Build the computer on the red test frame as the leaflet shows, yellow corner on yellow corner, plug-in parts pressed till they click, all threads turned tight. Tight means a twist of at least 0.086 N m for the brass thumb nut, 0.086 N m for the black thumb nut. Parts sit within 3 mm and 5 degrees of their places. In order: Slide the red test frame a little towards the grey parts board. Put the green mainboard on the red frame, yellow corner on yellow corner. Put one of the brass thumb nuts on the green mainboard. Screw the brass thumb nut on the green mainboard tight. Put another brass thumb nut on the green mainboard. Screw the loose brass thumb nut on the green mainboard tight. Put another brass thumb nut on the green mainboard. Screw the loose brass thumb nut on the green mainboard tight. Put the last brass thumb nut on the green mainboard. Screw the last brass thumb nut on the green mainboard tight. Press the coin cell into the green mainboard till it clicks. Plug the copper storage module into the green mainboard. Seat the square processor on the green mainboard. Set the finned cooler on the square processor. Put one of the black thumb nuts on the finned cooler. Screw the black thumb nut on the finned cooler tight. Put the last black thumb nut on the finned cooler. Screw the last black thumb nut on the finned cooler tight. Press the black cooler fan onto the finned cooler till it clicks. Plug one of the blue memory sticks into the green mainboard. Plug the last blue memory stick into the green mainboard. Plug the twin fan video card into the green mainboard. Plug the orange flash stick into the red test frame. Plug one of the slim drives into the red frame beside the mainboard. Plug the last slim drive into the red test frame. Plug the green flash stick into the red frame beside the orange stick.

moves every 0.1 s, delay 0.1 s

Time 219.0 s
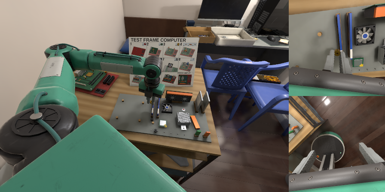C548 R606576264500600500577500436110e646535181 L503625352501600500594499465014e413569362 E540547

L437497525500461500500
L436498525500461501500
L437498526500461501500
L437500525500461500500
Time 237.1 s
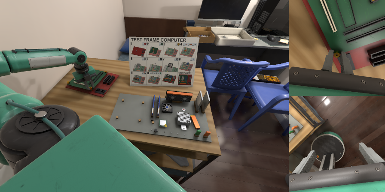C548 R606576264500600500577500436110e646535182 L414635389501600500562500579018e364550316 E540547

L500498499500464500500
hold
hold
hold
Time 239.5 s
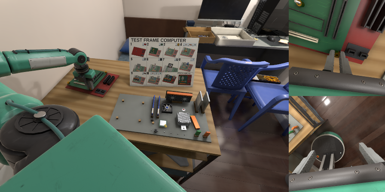C547 R606576264500600500577500436110e646535182 L414636389501600500596499473013e364550316 E540547

L500499499500553500500
L500499499501554500500
L500499499501554500500
L500499499501553500500e501503502
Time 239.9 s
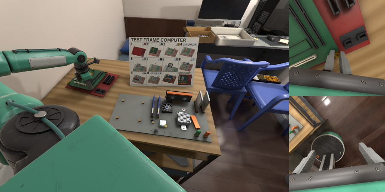C547 R606576264500600500577500436110e646535182 L414636389501600500540500408013e364550316 E540547

L500499499501553500500
L500499499501554500500
L500499499501554500500
L500499499501554500500e501503502
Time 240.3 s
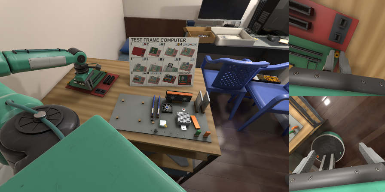C548 R606576264500600500577500436110e646535182 L414636389501600500474501403013e364550316 E540547

L500499499501554500500
L500499499501550500500
L500499499500532500500
L500499499500512500500
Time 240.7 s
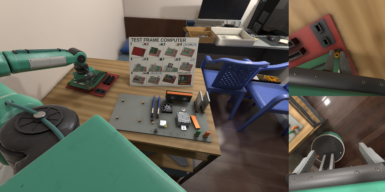C547 R606576264500600500577500436110e646535182 L414636389501600500415501448013e364551316 E540547

hold
hold
L500499499501498500510
L500499499500493500505
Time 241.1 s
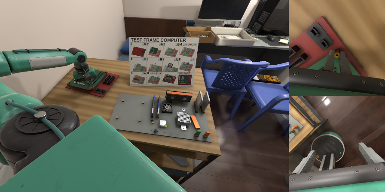C547 R606576264500600500577500436110e646535182 L414636389501600500410501457013e364551316 E540547

L500499499500473500500
L500498499500453500500e499503499
L500498498500442500500
L501498499500440500500
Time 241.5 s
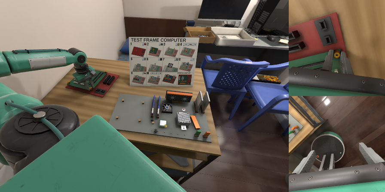C548 R606576264500600500577500436110e646535182 L414636389501600500447501415018e364551316 E540547

L500499499499440500500
L500499499500441500500
L500499499500441500500e501502502
L500499498500440500500
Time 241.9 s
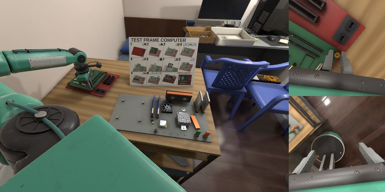C548 R606576264500600500577500436110e646535181 L414636389501600501520500402018e364550316 E540547

L500499499499440500500
L500499499499440500500e501501502
L501498499500440500500
L500498499500440500500
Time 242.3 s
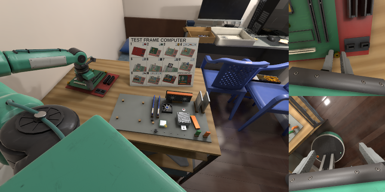C548 R606576264500600500577500436110e646535182 L414636390501600500587499452018e364550316 E540547

L500498499500440500500e499501499
L500499499500441500500
L500499499500441500500
L500499498500440500500
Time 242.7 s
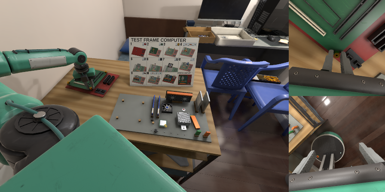C548 R606576264500600500577500436110e646535182 L414636390501600500594499535018e364551316 E540547

L500499498500440500500e499502499
L500499498500444500500
L500498499500464499500
L500499499
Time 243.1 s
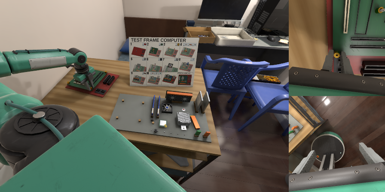C548 R606576264500600500577500436110e646535182 L414636389501600500536500593018e364551316 E540547

L500499499500498500500
L500499499
L500498499500500500492
L500498499500502500500
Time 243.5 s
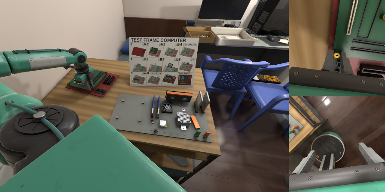C548 R606576264500600500577500436110e646535182 L414636389501600500534500594016e364551316 E540547

L500498499501507500500
L500498499501525500500
L500498499500543500496
L500498499500552500500
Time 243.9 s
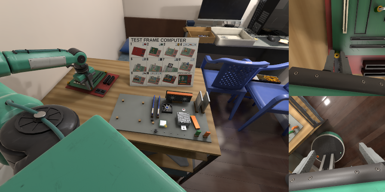C548 R606576264500600500577500436110e646535182 L414636389501600500556499583013e364551316 E540547

L501498499501553500500e501503502
L500498499501553500500
L500498499501554500500
L500498498500554500500
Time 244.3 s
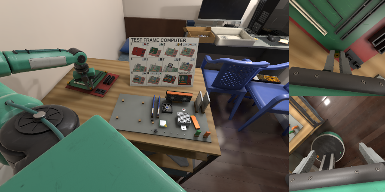C548 R606576264500600500577500436110e646535181 L414636389501600500598499521013e364551316 E540547

L500499498500554500500e501502502
L500499498500553500500
L500498498501554500500
L500499498501554500500
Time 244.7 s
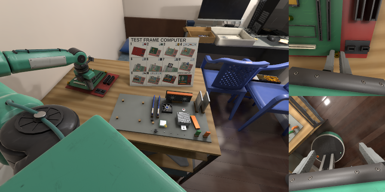C548 R606576264500600500577500436110e646535181 L414636389501600500584499446013e364551316 E540547

L500499498501554500500e501503502
L500499498500554501500
L500499499500554501500
L500499499501553500500
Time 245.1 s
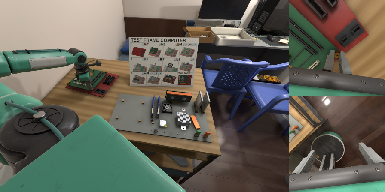C548 R606576264500600500577500436110e646535181 L414636389501600500522500402013e364551316 E540547

L500499499501553500500e500501500
L499499499501554500500
L499499499500554500500
L499499499500554500500e499502499
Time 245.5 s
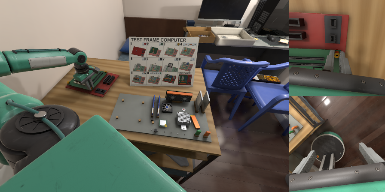C548 R606576264500600500577500436110e646535182 L414636389501600500447501415013e364550316 E540547

L500499499501550500500
L500499499500498500500
hold
hold
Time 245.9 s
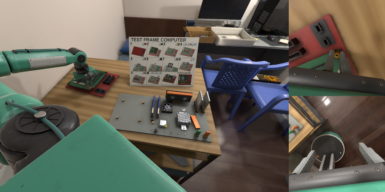C548 R606576264500600500577500436110e646535182 L414636389501600500425501434014e364550316 E540547

hold
hold
L500499499500506500490
L500499499500513500500
L500499499500515500500
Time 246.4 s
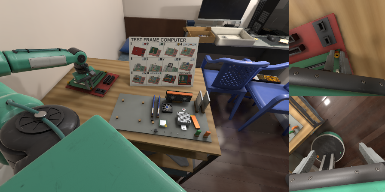C548 R606576264500600500577500436110e646535182 L414636389501600499425501434013e364550316 E540547

L500499499501515500500
L500499498501514500500
L500499498500513500500
L500499498500509500500
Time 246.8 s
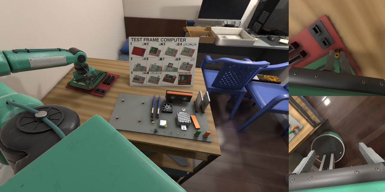C548 R606576264500600500577500436110e646535182 L414636389501600500413501451013e364550316 E540547

hold
hold
L500499499500501500510
L500499499500500500508
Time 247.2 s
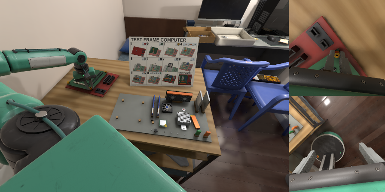C548 R606576264500600500577500436110e646535182 L414636389501600500409501458013e364550316 E540547

L500498499
hold
hold
hold
